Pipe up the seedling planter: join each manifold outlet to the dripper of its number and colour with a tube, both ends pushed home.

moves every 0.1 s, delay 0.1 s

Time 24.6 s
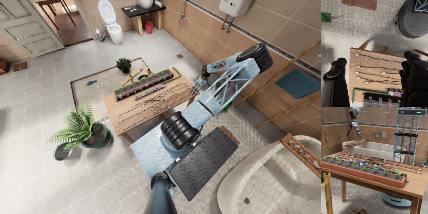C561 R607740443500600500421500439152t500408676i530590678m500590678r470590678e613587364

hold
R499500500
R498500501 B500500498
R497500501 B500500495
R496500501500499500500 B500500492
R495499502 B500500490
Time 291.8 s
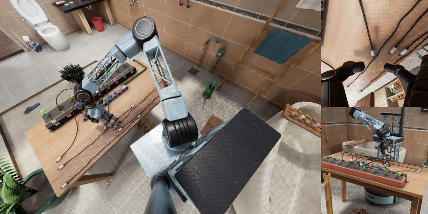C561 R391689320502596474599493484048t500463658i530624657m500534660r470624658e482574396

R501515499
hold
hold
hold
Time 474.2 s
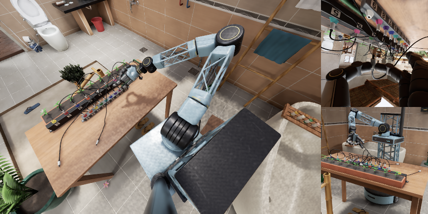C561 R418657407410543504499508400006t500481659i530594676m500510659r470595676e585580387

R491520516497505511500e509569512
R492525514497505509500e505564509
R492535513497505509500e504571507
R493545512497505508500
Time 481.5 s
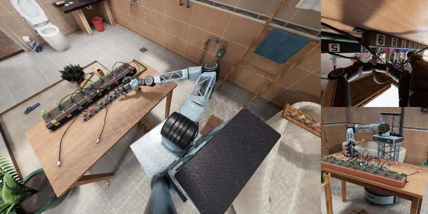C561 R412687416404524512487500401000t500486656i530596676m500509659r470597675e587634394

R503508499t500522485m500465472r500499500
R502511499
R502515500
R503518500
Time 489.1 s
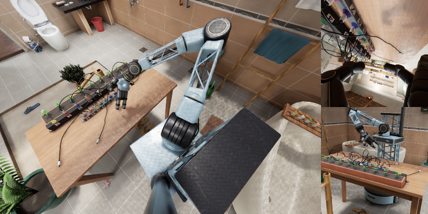C561 R411660362432567470555520419048t500464658i530623659m500535660r470624657e565573394

R479499455508482487500e436484510
R480500456507483488500e437495511
R481502459507484489500e436495507
R482506461507485489500e435491501
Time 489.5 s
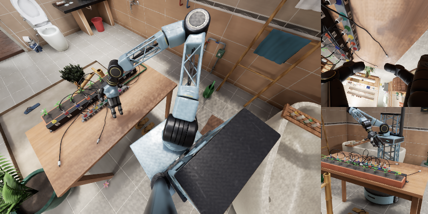C561 R403661343455582464577516438048t500464658i530623659m500535660r470624657e539567398

R482508461507486489500e433487495
R483510462507487490500e434491493
R484513464506487491500e435494491
R484517466506488491500e436498489
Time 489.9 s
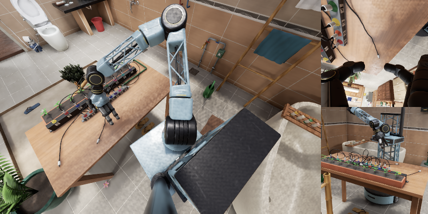C561 R396664327475591466590509457048t500464658i530623659m500535660r470624657e512563397

R485519466506488491500
R486523467506488491500
R485527467506488492500
R485533467505489493500
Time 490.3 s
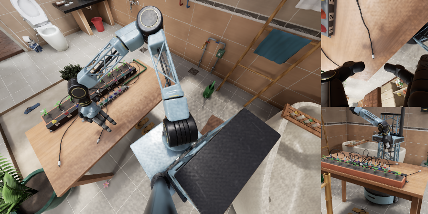C561 R390672313493595471597499475048t500464658i530623659m500535660r470624657e485564392

R485542465504492495500
R486546467503496497500e446524482
R489540474e461522487
R494527484500500500500e477515492
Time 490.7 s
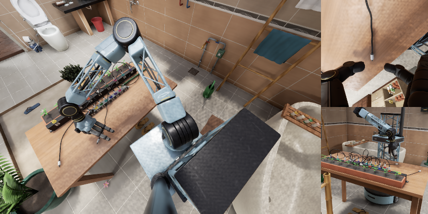C561 R384689299505597476599492486048t500464658i530623659m500535660r470624657e460572384

R498512493
hold
hold
hold
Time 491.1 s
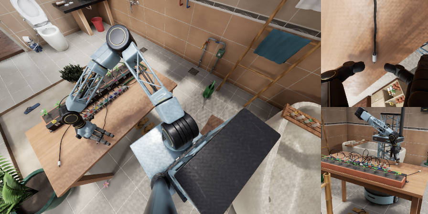C561 R382696294505597476599491486048t500464658i530623659m500535660r470624657e453576382

hold
R501508499500499500500t500501500i500502498m500497500
R502516499t500505500m500494500
R503521499500499500500t500508500m500491500
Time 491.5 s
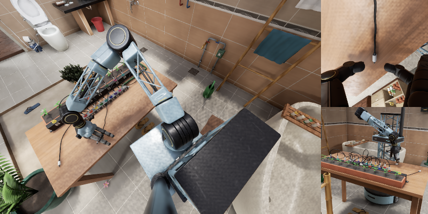C561 R382697295505597476599492487048t500464658i530623659m500534660r470624657e453576382

R503520499501499500500t500510500m500494500
R502518499t500506500m500495500
R501515499500499500500t500504500m500495500
R500508500
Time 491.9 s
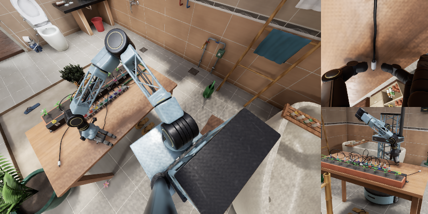C561 R383705294506597477599492488031t500472658i530622660m500527660r470624657e450580381

Rt500501501
Rt500501501
R501503501t500501500i500502498m500494498r500499502
Rt500505498i500499501m500486494r500495505
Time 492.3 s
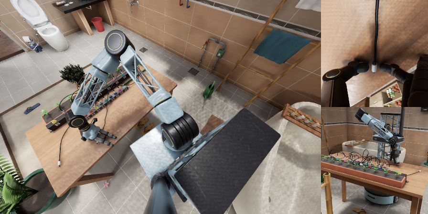C561 R383707294505597477599492489025t500474657i530622660m500523660r470624657e449581381

Rt500513494i500496503m500476486r500493506
Rt500521489i500494505m500468478r500493506
Rt500521490i500492506m500473482r500492506
R501500500t500522489i500492506m500472482r500492506
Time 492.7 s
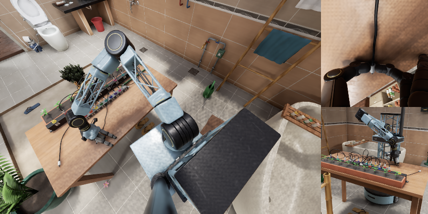C561 R383707294505597477599492489008t500479655i530619662m500510654r470618662e449581381

R501499500t500523487i500492506m500471481r500492506
R501496500t500524485i500492506m500469478r500492505
R500492500t500525484i500492505m500468476r500492505e504497502
R500486500t500526483i500495503m500466474e506494502
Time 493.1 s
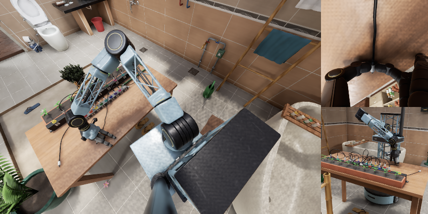C561 R383706294506597477599491489006t500480658i530613667m500510658r470609669e449581381

R500475501501500500500m500466473r500494503e508486500
R500463503503499501500i500496502m500466471e511478497
R499451504509497502500i500494503m500465471r500496502e510467490
R499444505514495503500i500494503r500495502e508454478
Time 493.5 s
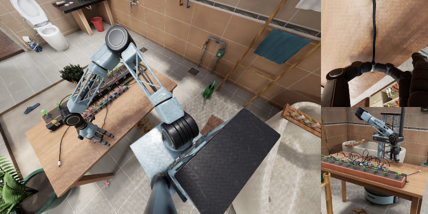C561 R383697295505598479599492489006t500482659i530607671m500511659r470601673e453575381

R497441508518493504500i500494503e508444468
R497441513520492505500i500495503r500496502e511441463
R495443523523491505500e513444462
R492447533525491505500i500497501r500498501e515449462
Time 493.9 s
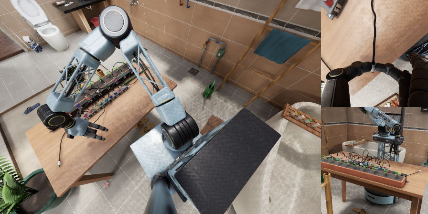C561 R382673299500600502600500497006t500482659i530599675m500511659r470597675e457554370

R489456544527491506500e515457465
R487468553528490506500e513465470
R486480560528490506500i500498500e508475475
R485490563528490507500e503484481
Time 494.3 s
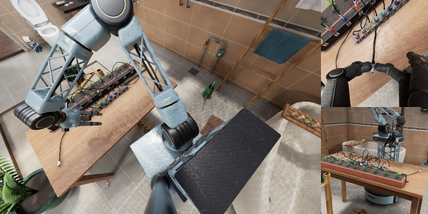C561 R378655317489592536599507513006t500482659i530596676m500511659r470595676e464536357

R485497565528490507500e497492487
R486500566528490507500e493499493
R485502566528490507500e490505499
R485503566526490507500e489511505
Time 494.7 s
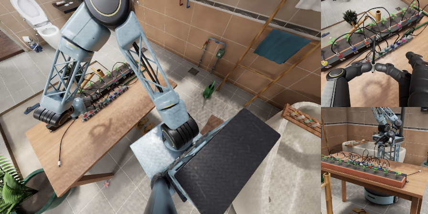C561 R371652344474571566595507530006t500482659i530594676m500511659r470595676e464532352

R485505566525491507500e487517511
R485507566523491506500e487522517
R485514565518493505500e488527523
R486522564512496503500t500527481m500464471e491530527
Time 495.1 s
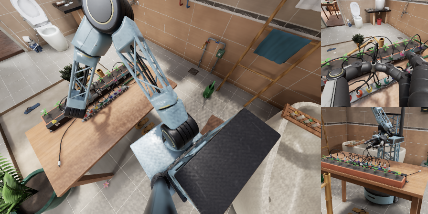C561 R364653372459543581590502544006t500482659i530594676m500511659r470595676e460538356

R488535556506498502500e489537529
R491549544e485544529
R494552528e483544524
R497545514t500527480m500463469e484537517
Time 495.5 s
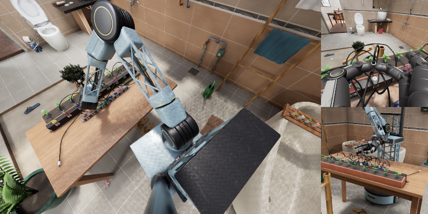C561 R359665394455533583588500547005t500482659i530594676m500511660r470595676e455552367

R499529505
R500514501
hold
hold
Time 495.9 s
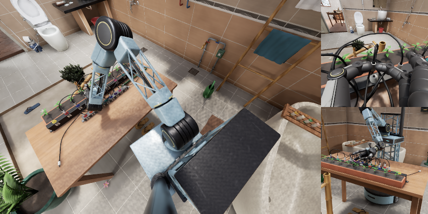C561 R358678398455532583588500547005t500483660i530594676m500511660r470595676e450563371

hold
hold
hold
hold
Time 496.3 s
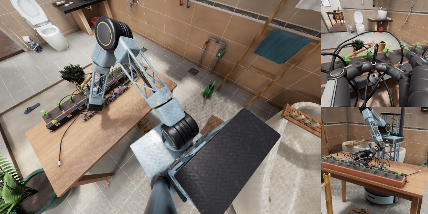C561 R358678398455533583588500547005t500483660i530594676m500511660r470595676e450563371

R501501500
R502505501500499499500
R503509501500499498500
R502509501
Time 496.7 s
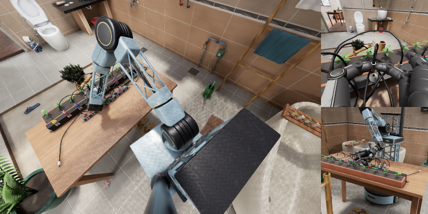C561 R359679398455533583588500548005t500483660i530594676m500511660r470595676e450563371

R501506500
R500504500
R500503500
R500503500
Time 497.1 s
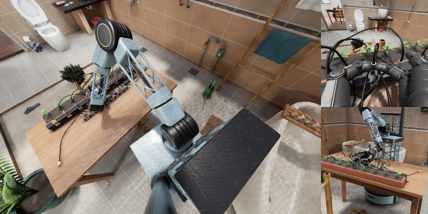C561 R359682398455534583588498548005t500483660i530594676m500511660r470595676e450564372

R501503500
hold
hold
R500501500
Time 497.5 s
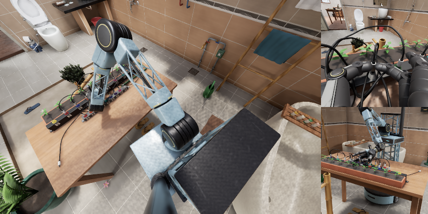C561 R359683398455535583588498548005t500483660i530594676m500511660r470595676e449564372

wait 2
R500503500e498507503
R500505500e497508502
R501506500e497508502
R501506499e497507502
R502506498t500527480m500461467
